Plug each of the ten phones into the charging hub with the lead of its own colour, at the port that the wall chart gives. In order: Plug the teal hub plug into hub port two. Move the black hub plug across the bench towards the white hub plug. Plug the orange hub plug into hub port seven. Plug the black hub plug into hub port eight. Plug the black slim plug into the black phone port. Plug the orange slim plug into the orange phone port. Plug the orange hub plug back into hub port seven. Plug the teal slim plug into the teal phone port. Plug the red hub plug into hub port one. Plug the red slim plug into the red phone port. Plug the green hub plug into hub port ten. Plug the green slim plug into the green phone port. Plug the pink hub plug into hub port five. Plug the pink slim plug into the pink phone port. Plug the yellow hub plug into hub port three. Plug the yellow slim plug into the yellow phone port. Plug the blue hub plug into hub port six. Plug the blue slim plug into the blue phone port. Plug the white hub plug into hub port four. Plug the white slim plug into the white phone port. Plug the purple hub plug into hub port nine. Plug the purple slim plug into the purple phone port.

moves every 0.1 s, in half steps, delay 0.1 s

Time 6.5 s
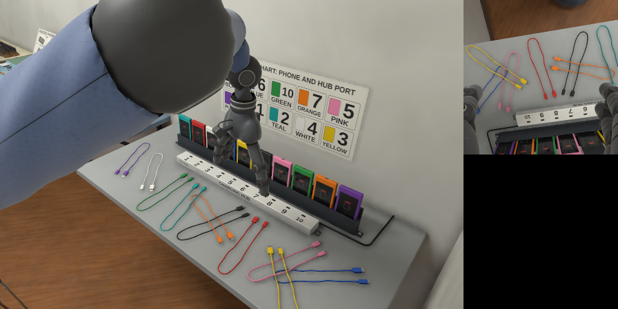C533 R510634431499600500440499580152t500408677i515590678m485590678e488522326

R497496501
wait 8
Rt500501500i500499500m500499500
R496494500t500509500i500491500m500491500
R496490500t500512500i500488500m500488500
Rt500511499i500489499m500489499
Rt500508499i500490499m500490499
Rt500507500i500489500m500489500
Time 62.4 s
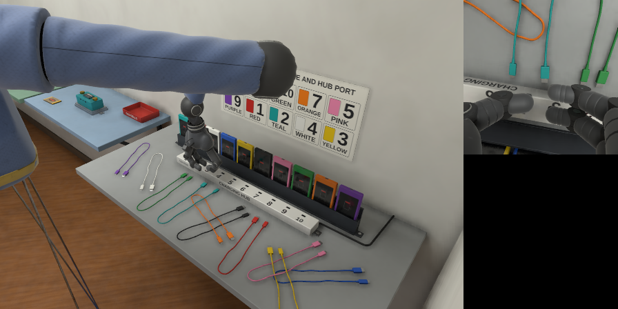C533 R479689511512599505419507558016t500480658i515518660m485518660e521562423

R484536484500498500500
R482546483500496500500
R484550484
R488544489
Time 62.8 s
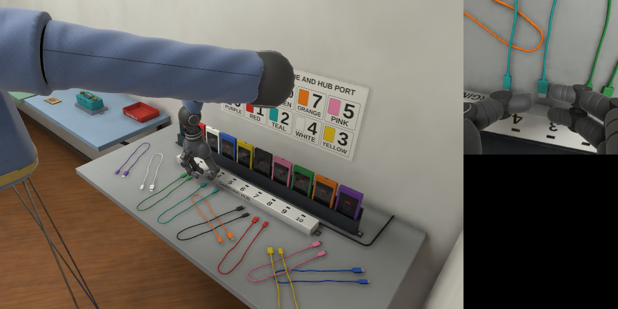C533 R476697508512599505417507556018t500479658i515519660m485519660e520566422

R493530496e497518496
R495518497e499508497
hold
R497500501
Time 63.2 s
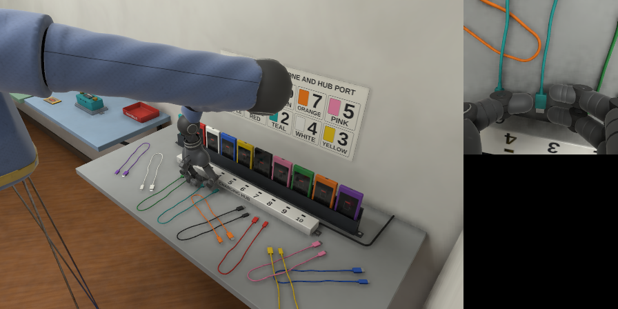C533 R475704507512599505417507556018t500479658i515519660m485519660e519571422

hold
hold
R498498499
R496500498499500502500
R496504498
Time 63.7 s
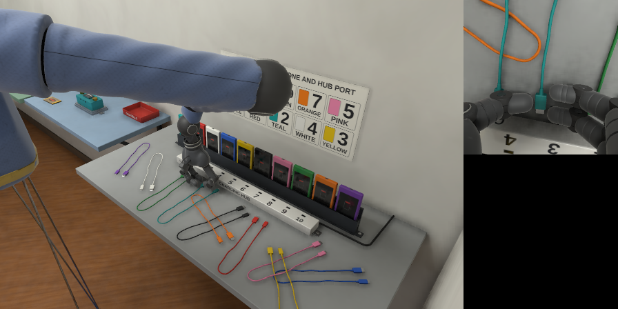C533 R476704507512599505417507556018t500479658i515519660m485519660e519571421

R498506499499500502500
R497506501
R497504501
R496504500
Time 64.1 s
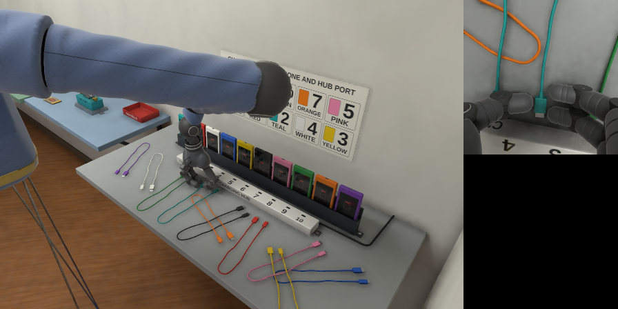C533 R475706507510599505417506556018t500479658i515519660m485519660e519572421

R498506499
R498506499
R498496499
hold
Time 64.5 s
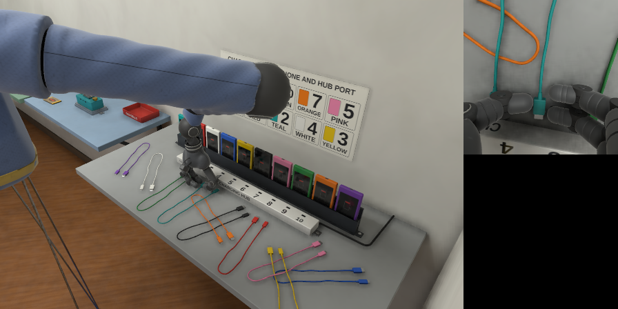C533 R475706507510599505417506556017t500479658i515519659m485519660e519573421

hold
hold
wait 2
Rt500505500i500495500m500495500
hold
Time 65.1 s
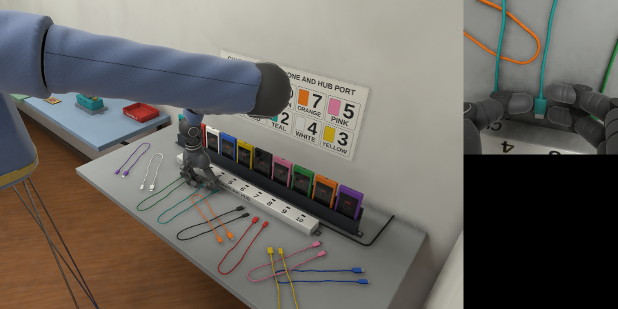C533 R475706507510599505417506556018t500479658i515519660m485519660e519572421

Rt500505500i500495500m500495500
Rt500504500i500495500m500495500
Rt500498500i500495500m500500499
Ri500495500
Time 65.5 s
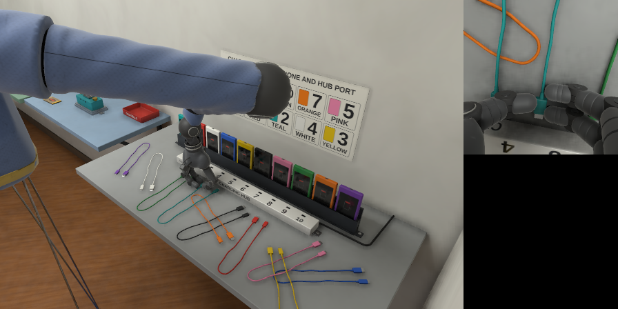C533 R475706507510599505417506556008t500484659i515513660m485515661e519572421

Ri500495500m500501499
Ri500495500
Ri500495500
Rt500502500i500499500
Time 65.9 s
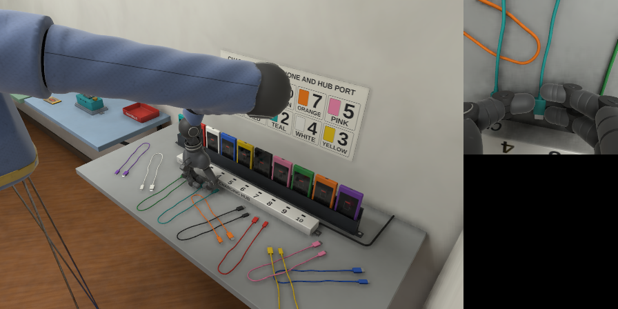C533 R475706507510599505417506556008t500481659i515508660m485516660e519572421

Rt500505498i500498498m500497499
Rt500509496i500495497m500494498
Rt500510495i500493496m500492497
Ri500492495
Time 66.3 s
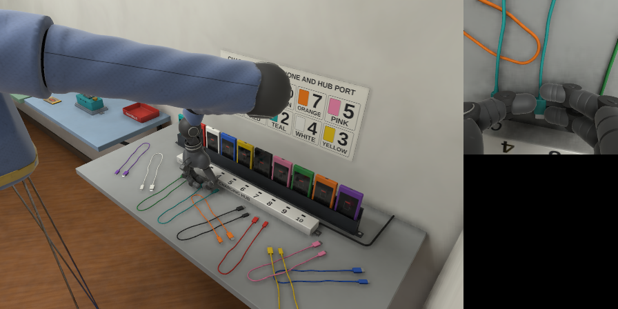C533 R475706507510599505417506556006t500483658i515508661m485515660e519572421

hold
Rt500509496
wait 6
R497484501t500510494i500490494m500491496
R494464506502500501500t500511494
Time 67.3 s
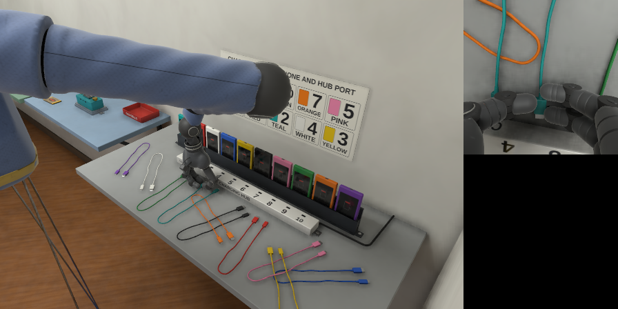C533 R475706507510599505417506556005t500484658i515508661m485515660e519572421

R489438524509504509500
R483426539517508519500
R480436544527514533500e520496406
R483454543537520545500e517520370
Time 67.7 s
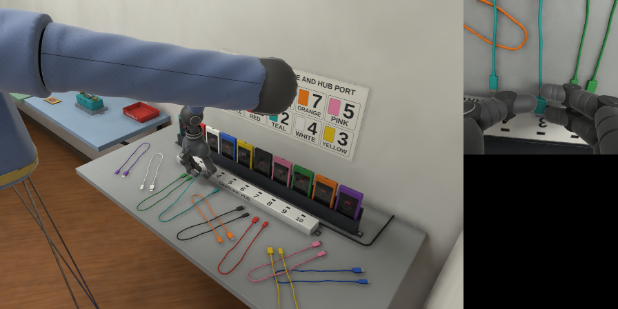C533 R473694513502599513419494559005t500484658i515508661m485515660e521568416

R486470538546522548500e508540349
R487478536551522544500
R488484530557522534500
R487490527560526524500
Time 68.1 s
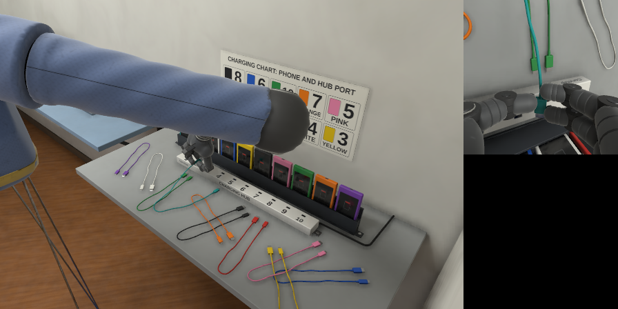C533 R469687522477587544438452562005t500484658i515508661m485515660e523574391

R488494521558534519500
R489494517553540520500
R491496513545544525500e455580416
R491498513543546530500e451584436
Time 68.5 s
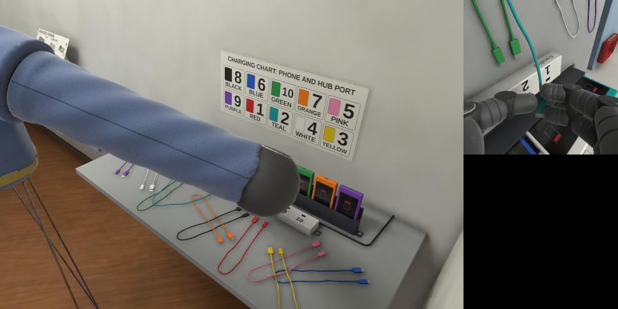C533 R468685527481561577461424551005t500484658i515508661m485515660e516590366

R489500512541548534500e445592451
R490502510540550540500e439598462
R491500509541550546500e434604475
R491500509542550553500
